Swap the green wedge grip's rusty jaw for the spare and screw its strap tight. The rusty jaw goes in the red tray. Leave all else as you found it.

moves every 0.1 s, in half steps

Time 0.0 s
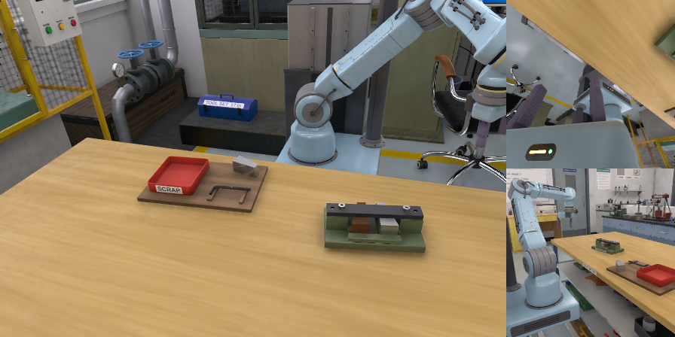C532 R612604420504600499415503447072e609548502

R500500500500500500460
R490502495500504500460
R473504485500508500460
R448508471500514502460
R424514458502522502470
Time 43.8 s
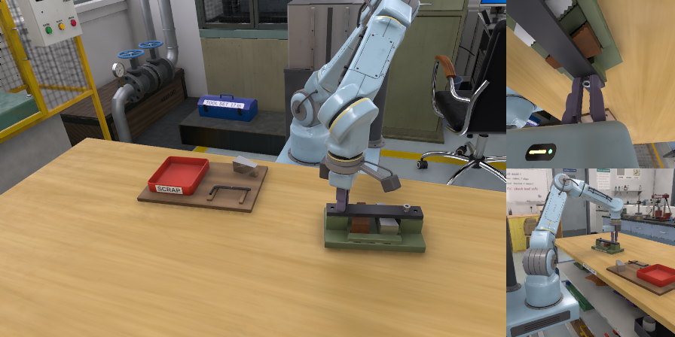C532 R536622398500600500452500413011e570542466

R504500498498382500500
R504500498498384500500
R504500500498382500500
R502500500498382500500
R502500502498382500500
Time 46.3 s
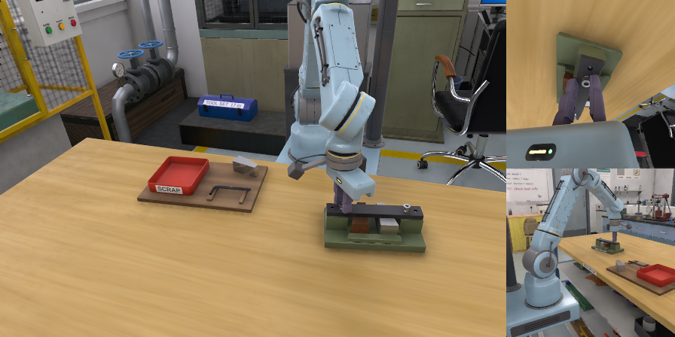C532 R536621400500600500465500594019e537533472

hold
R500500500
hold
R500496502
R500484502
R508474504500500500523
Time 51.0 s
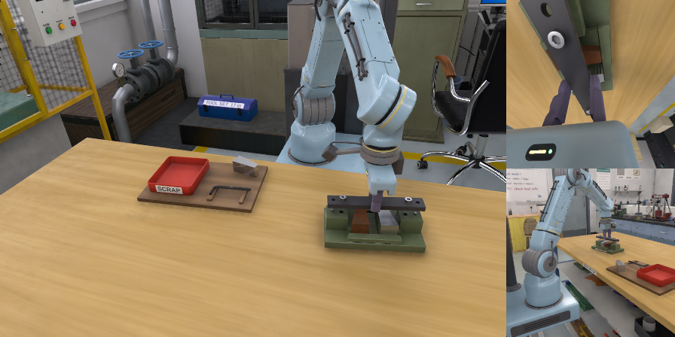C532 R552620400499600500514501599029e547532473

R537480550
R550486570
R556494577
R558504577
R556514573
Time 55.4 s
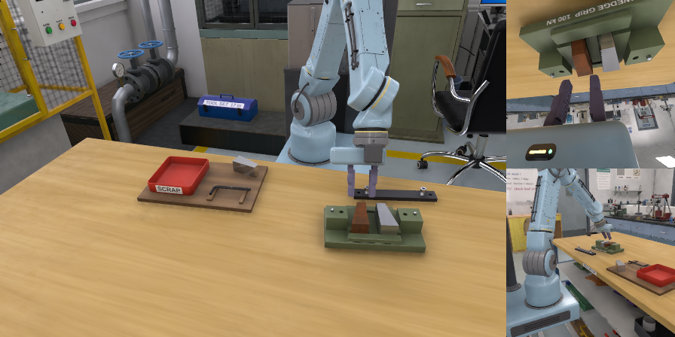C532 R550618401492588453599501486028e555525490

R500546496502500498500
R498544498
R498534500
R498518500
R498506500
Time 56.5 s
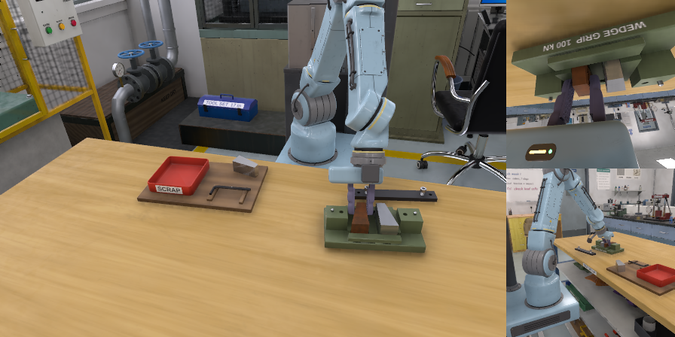C532 R550628400493588454599500486024e555528483

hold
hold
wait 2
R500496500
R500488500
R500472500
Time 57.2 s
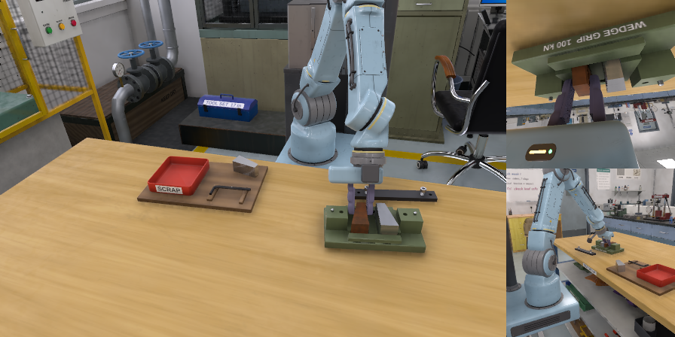C532 R550628400493589454599500486024e555528484

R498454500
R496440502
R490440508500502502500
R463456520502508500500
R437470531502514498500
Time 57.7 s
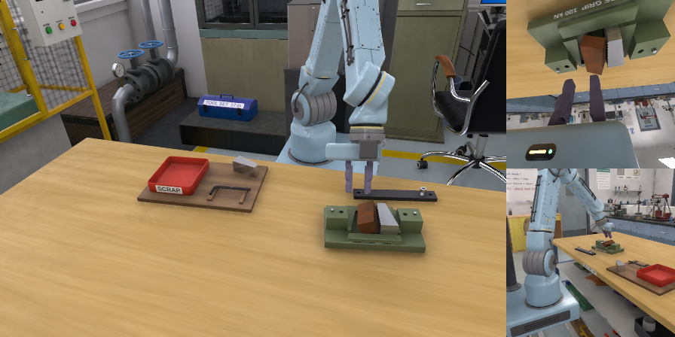C532 R546615402492589455599501483020e552524493

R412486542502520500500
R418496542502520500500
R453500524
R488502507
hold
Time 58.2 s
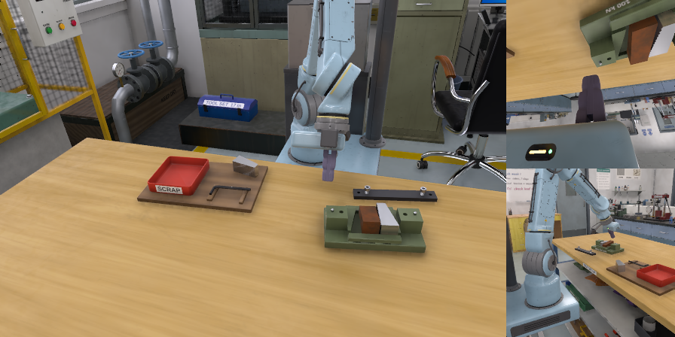C532 R531613410487589457596500472000e547522499

hold
R502500498500502498540
R508502492504514492540
R515504481507532484540
R526508469513556473540
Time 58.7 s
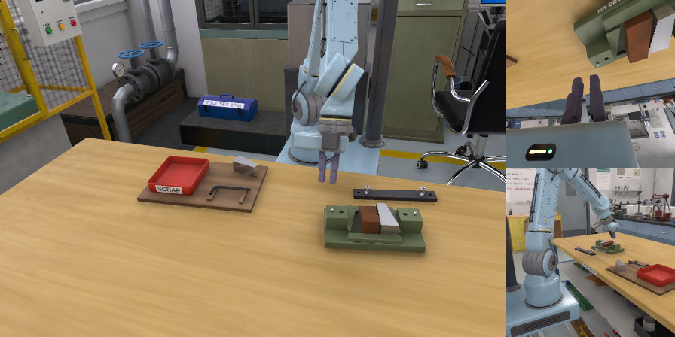C532 R532613407488591461591495460018e548523495

R536510458516574465540
R542510452520584465540
R544508452522588469500
R544510450523590473500
R542512452523590479500
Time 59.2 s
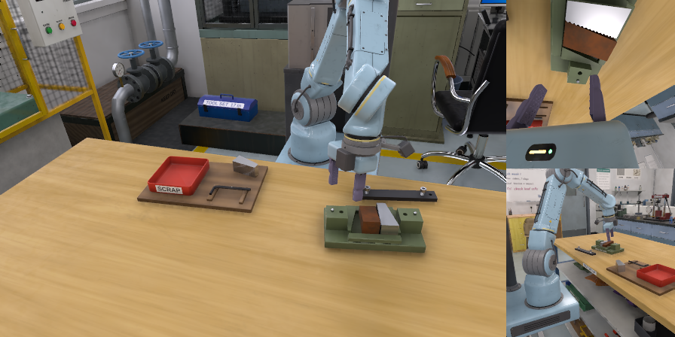C532 R543616395495599486531488406072e559532476

R534516460523576485500
R527520471517558489500
R513524483510534496500
R504522496
R500512500
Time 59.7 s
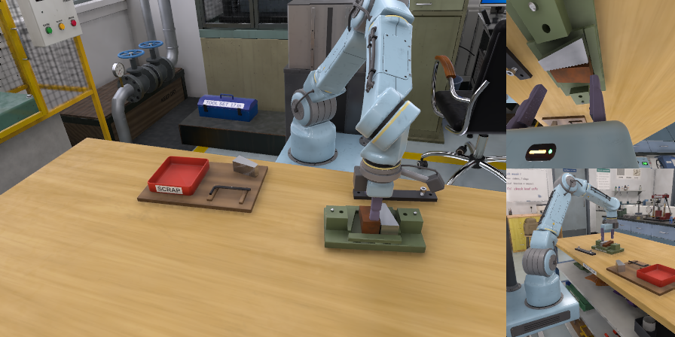C532 R549621388499600500486500401072e566543463

R500504500500500498500
hold
R500500500500500500500
hold
hold
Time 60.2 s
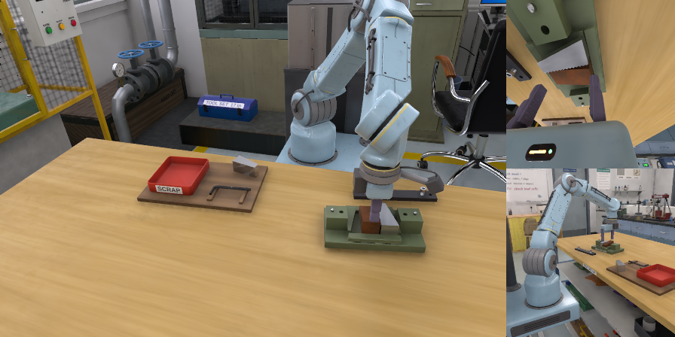C532 R549622388500600500486500401072e565543463

hold
R496502498
R496506496
R498512496
R500516498498500500500
R500516502
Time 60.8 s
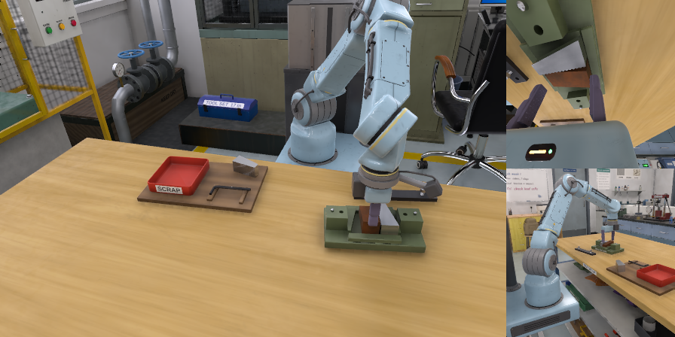C532 R549624388500600500486500401072e565543462

R500514504
R500514504
R500514500
R500516500
R500516500
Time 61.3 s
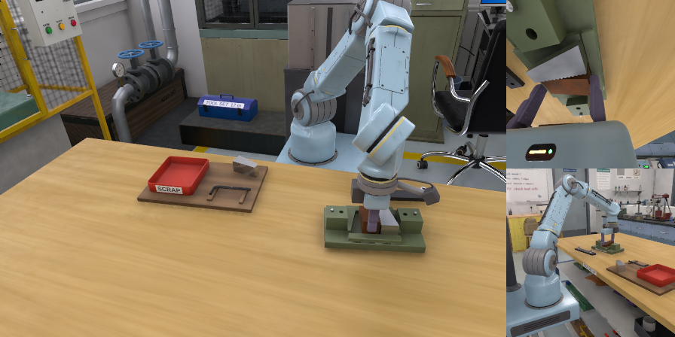C532 R549628388500600500486500401072e566544461

R500512500
R500508500
hold
hold
R500500500500500500460
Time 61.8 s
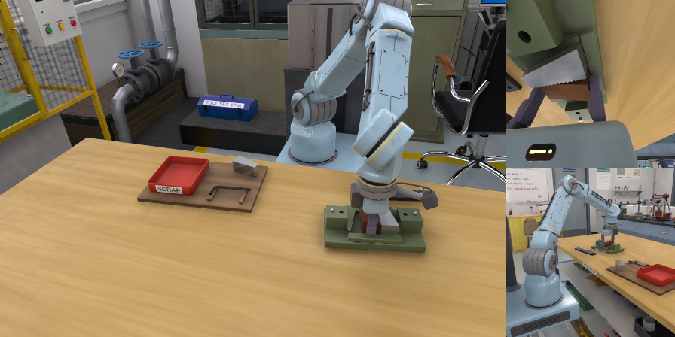C532 R549630388500600500486500401072e566545460

R500500500500500500460
R500500500500500500460
R500500500500500500490
R500500500500500500490
R500500500500500500490
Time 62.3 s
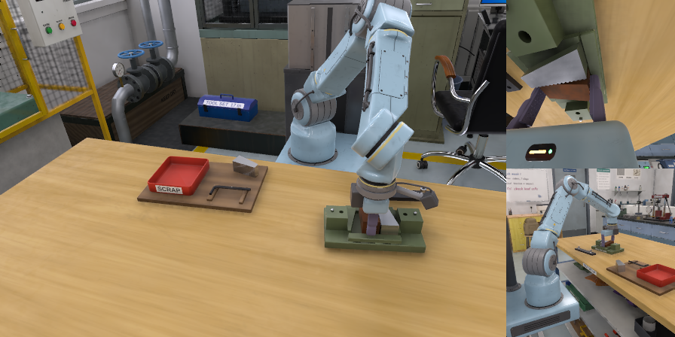C532 R549630388500600500486500401069e566545460

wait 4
R500496500
R500490500
R498478500
R498464500
R496448500
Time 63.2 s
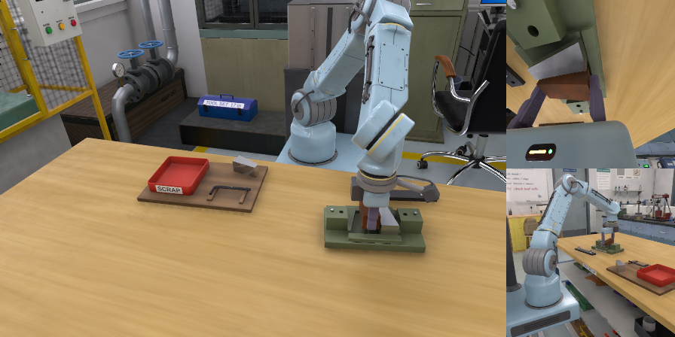C532 R548625388500600499486499401069e566543462

R494442502
R479446511502502500500
R457458524
R434476535500502500500e477478521
R416488544500504500500
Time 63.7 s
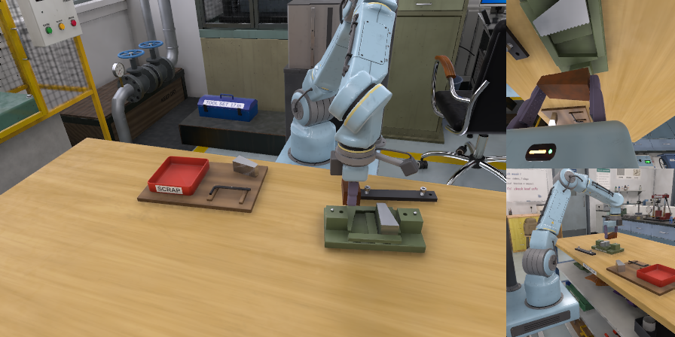C532 R537615394500600499484499401069e561538468

R408494549
R404498549502504500500
R404498551
R406498551500504500500
R404496551
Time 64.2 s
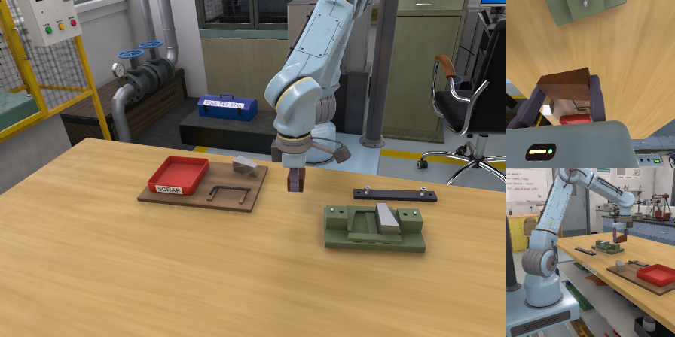C532 R511615408500600499481499402069e550532473

R402496551502504500500
R404496549
R406498549502504500500
R404496551500504502500
R404496551500504502500
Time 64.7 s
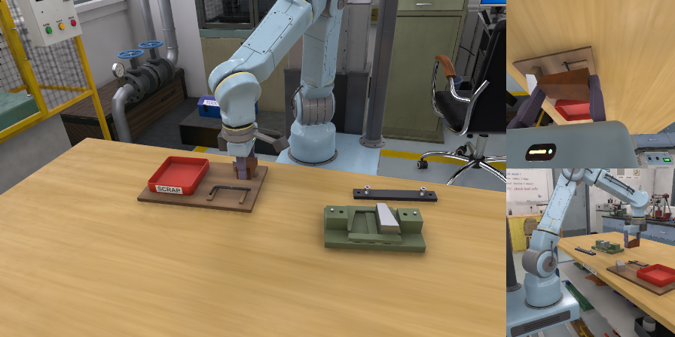C532 R487614420500600500478499402069e538531475

R404496551
R406498549500504500500
R408500549500504500500
R406502549
R414508544502502500500
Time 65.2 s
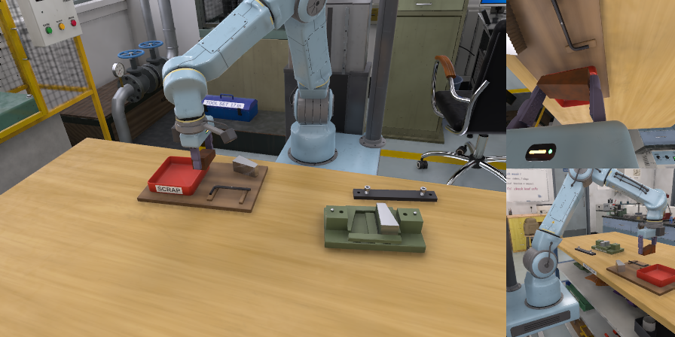C532 R461615434500600499476499403069e525532475

R420512542
R430520538e457522482
R436526535500502500500
R453524526
R471514517
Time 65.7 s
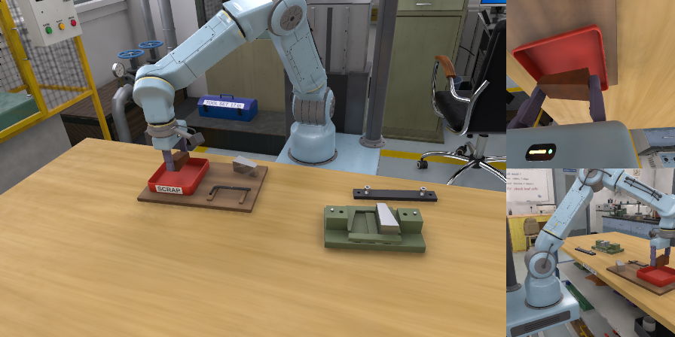C532 R442621444500600499474499403069e513538471

R486504507
hold
hold
hold
R500498500502500500500
hold
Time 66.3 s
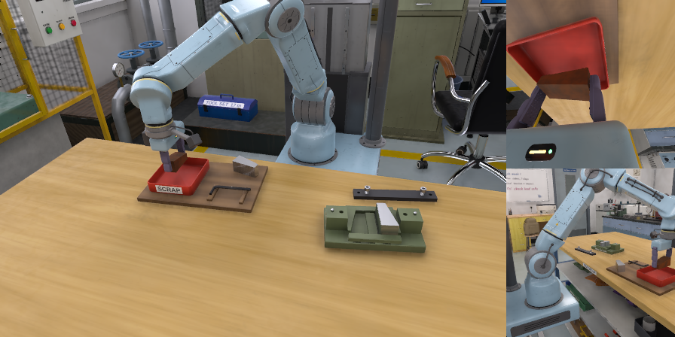C532 R441622444500600500474500403069e511538471

hold
hold
R502508502
R502518502
R502532502
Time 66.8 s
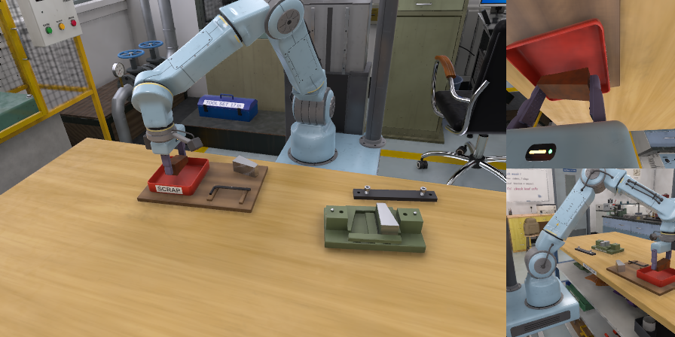C532 R441625444500600500474500403069e511539470

R502538504
R502534502
R502522502
R502512500
R500508500500500500510
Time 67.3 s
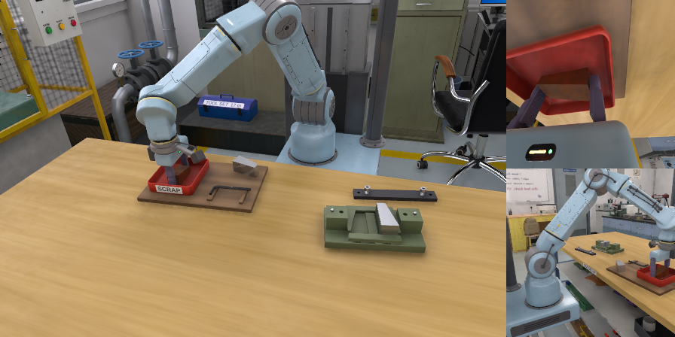C532 R441632445500600500474500403069e509541468

hold
hold
hold
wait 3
R500498500
R500492500
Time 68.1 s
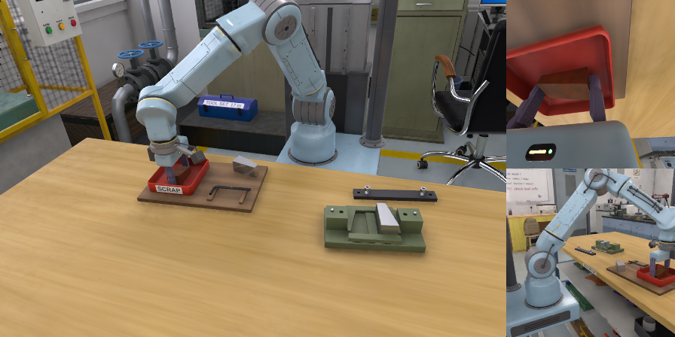C532 R441632445500600500474500403072e509541468

R500472498
R502452498
R512444501500504500500
R528448505500506500500
R562464507500512500500
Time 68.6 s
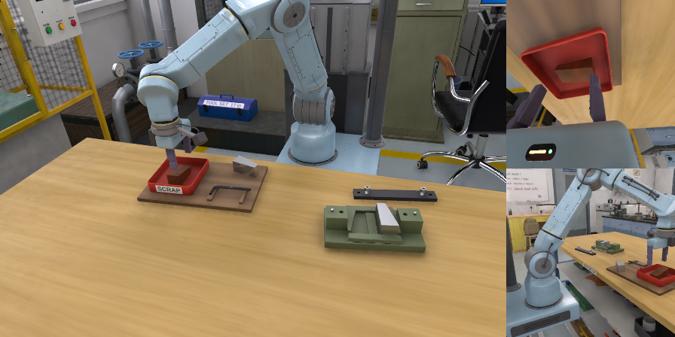C532 R446620445499600500471499404072e514536472

R593484509500518500500
R613496512502522500500
R621500516502524498464
R623502516500524498500
R619504514500524500500
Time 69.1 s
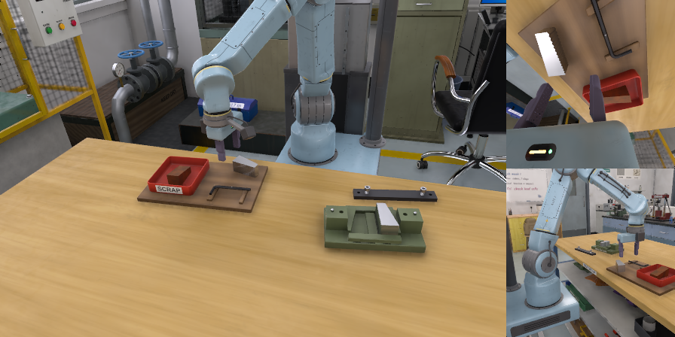C532 R477619449500600500451499413055e533526486

R593504511502518500500
R558502507502512498500
R528500503
R510500501
R500500500
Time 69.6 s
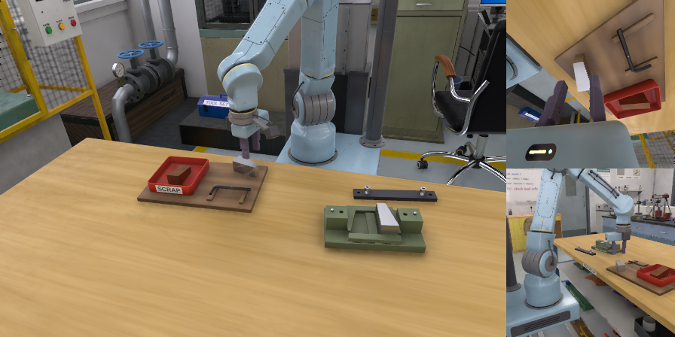C532 R489619450500600500444500417036e539522495

R500500500500500500500
hold
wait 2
R496510504
R492522508
R491534510
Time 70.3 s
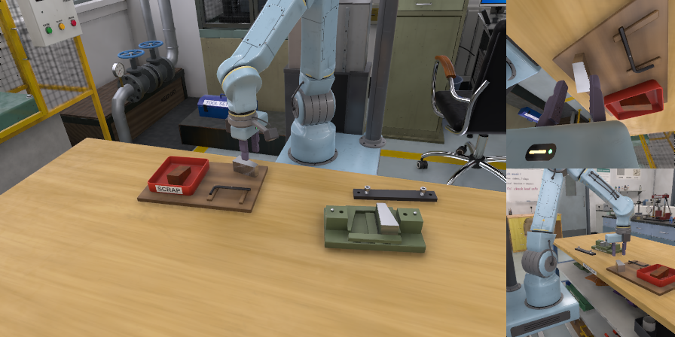C532 R488621451500600500444500417036e539523493

R491542510
R494540508
R500532506
R502518504
R504506504
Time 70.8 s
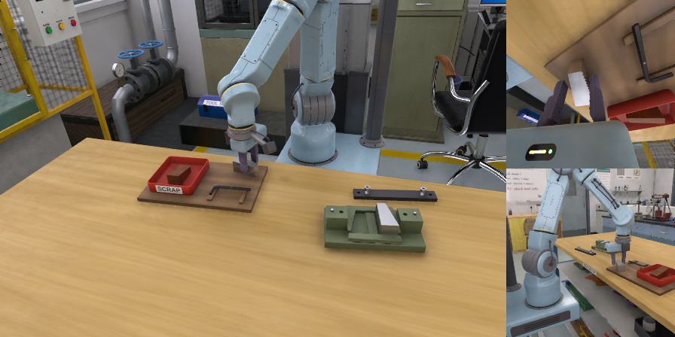C532 R487631453500600500444500417036e537525487

R502500504
hold
hold
R500500500500500500464
hold
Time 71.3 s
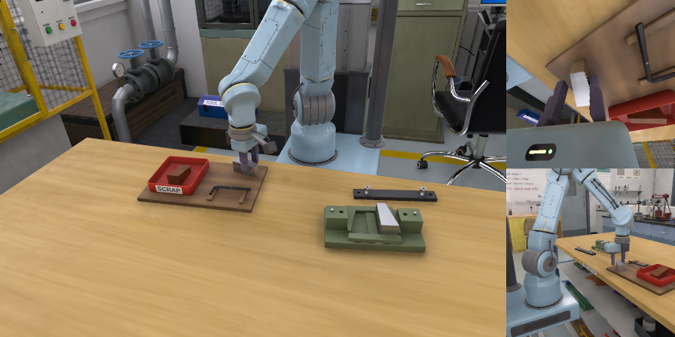C532 R487631454500600500444500417036e537525488

hold
hold
hold
hold
hold
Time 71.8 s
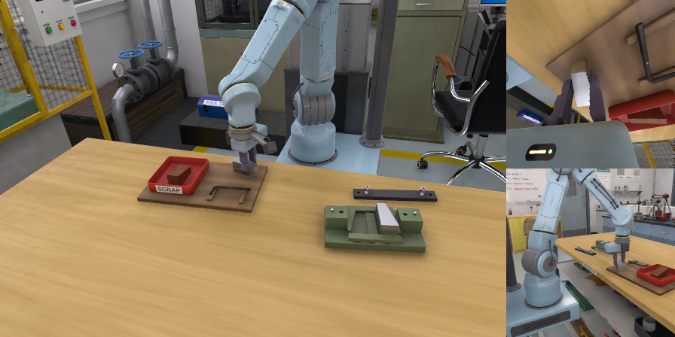C532 R487631454500600500445500417025e537525488

hold
R500496500
R500492500
R500486500
R500484500
R500486500
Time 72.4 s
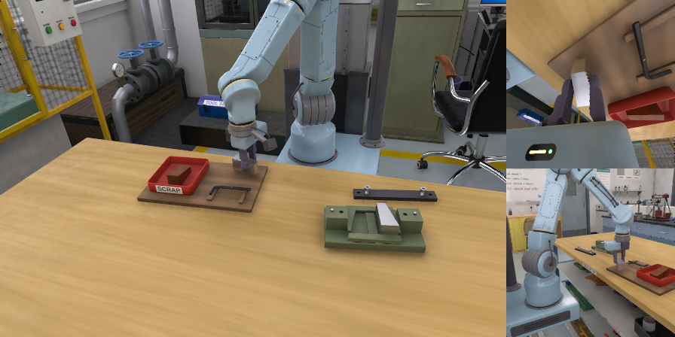C532 R487629454500600500445500417025e537524490

R500486500
hold
hold
hold
R500486500
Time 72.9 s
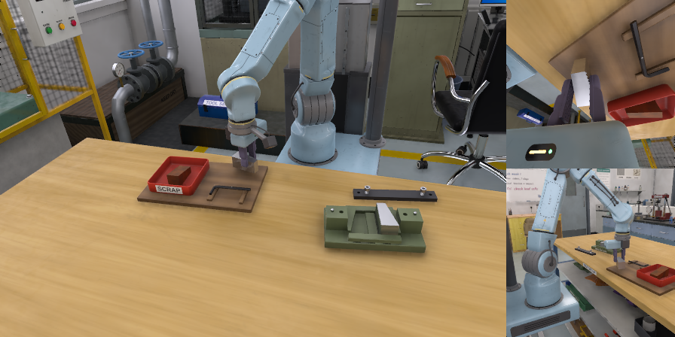C532 R487627454500600500444500417025e538524491

R502474498502498500500
R513458489500488500500
R529450475498472500500
R554452455498450500500
R573460436498432502500
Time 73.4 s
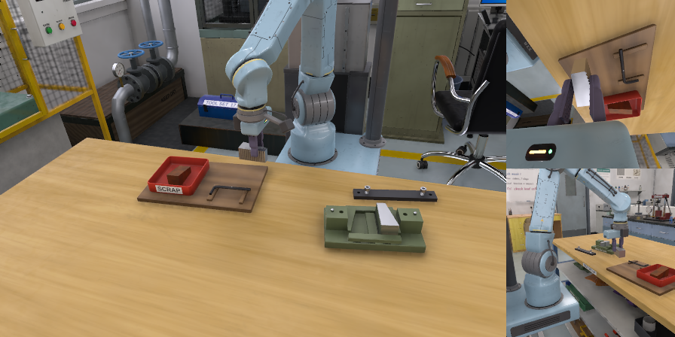C532 R496616446500600499470499405025e539521499

R584468428498424502500
R588474425498422502500
R588484425498420502500e527506477
R588492425496418502500
R588498423496418502500
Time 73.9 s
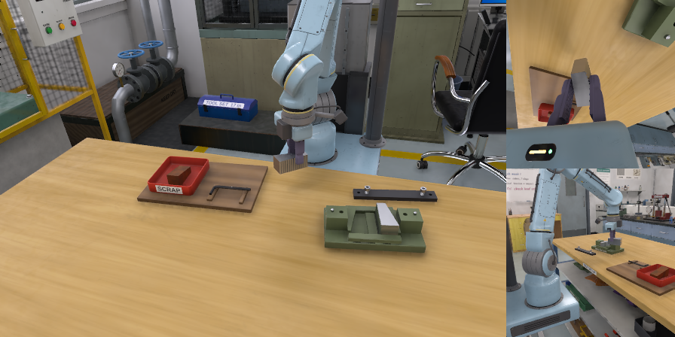C532 R520612426500600497545497411025e545522496

R588500425498420502500
R588500425498420504500
R588500423496418504500
R586502426496420504500
R577504434496430504500
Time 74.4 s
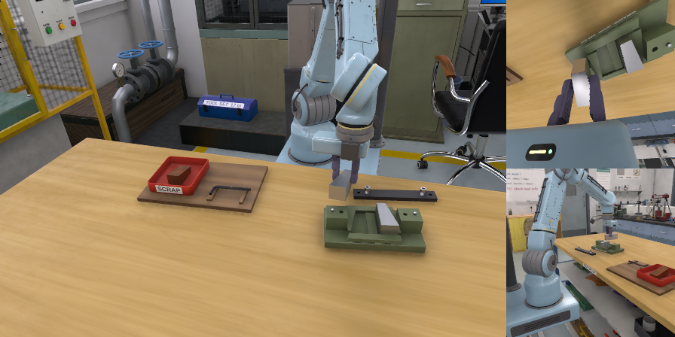C532 R542612407500600495592498460025e552527483

R554508453496450504500
R531514472498470502500
R513512487498486500500
R502508496
R498502500
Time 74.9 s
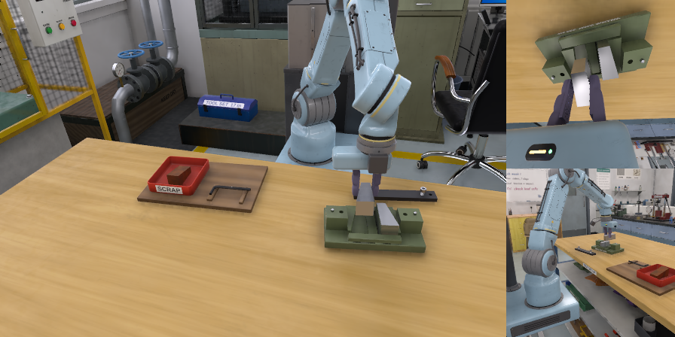C532 R551616400500600493599499486025e554531477

R498500500
R498498500500500502500
hold
R500498500
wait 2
R498506500
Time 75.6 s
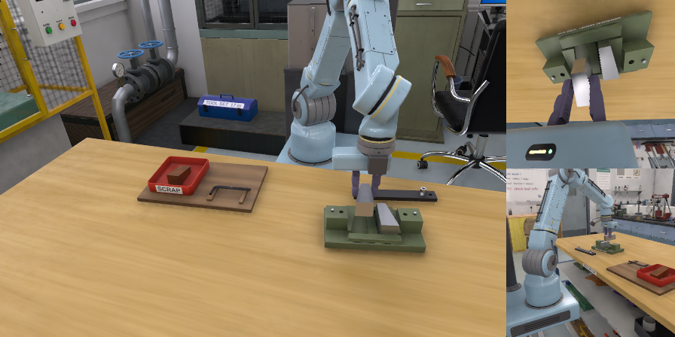C532 R551616400499600493599500486025e554531477

R498514500
R498520500
R498522500498500502500
R498520500
R500518502
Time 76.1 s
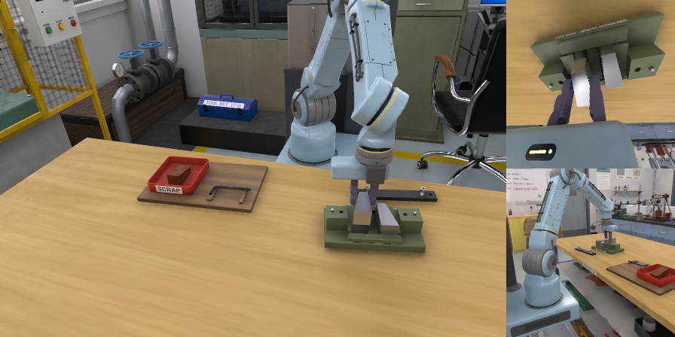C532 R550622399498600493599501486025e555532475

R500516500
R500514500
R500512500
R498508502
R496504504
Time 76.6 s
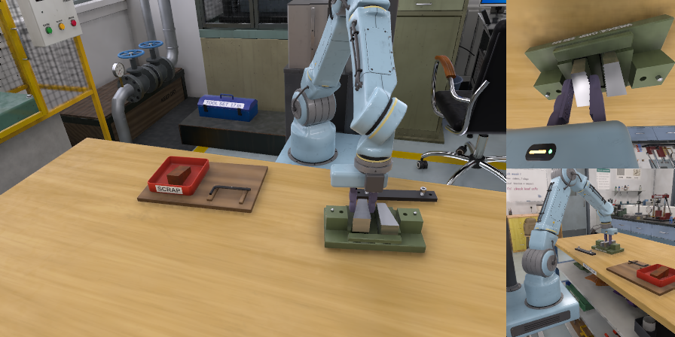C532 R550626400498600493599501486025e555533473

R494500504500500500500
R496498502504500500500
R498500502508500500500
R498504500508500500500
R498506500508500500500e507512486
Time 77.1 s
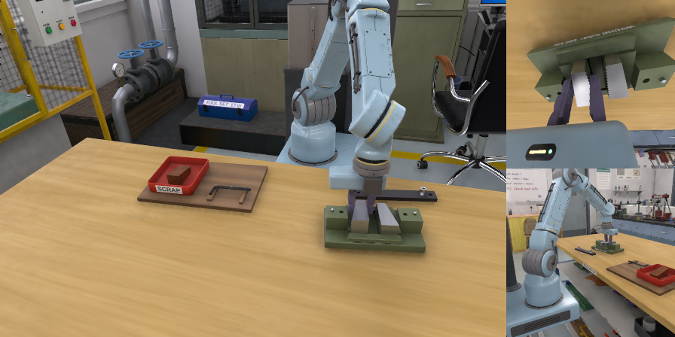C532 R549627400500600497599500486025e555534471

R498506500
R498504500
R500502500
hold
hold
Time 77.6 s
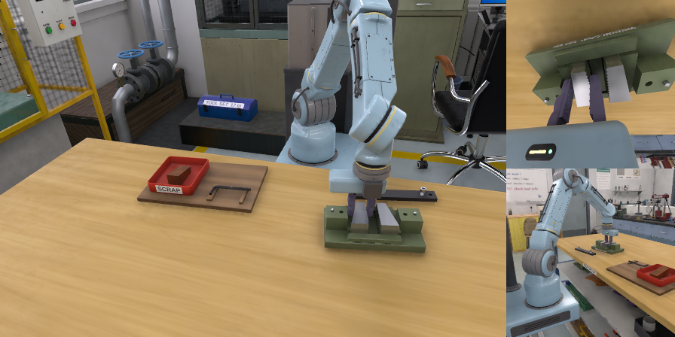C532 R549628400499600500599500486025e556536470

R500504500500500500510
R500504500500500500505
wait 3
R498500500
hold
hold
R500498500
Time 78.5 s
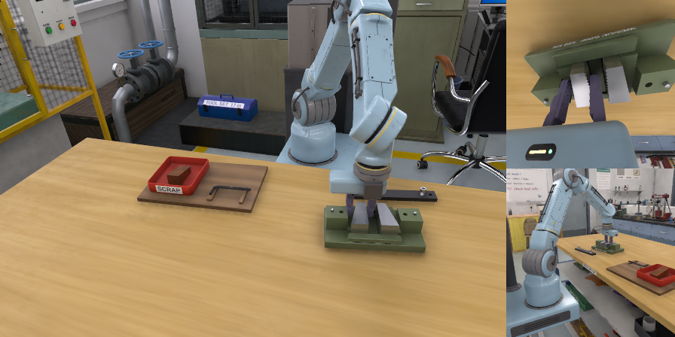C532 R550629400499600500599500486029e556536470

R500494500
R502476502500498500500
R508462508500492500512
R528468531500478500500
R547488556500460500500
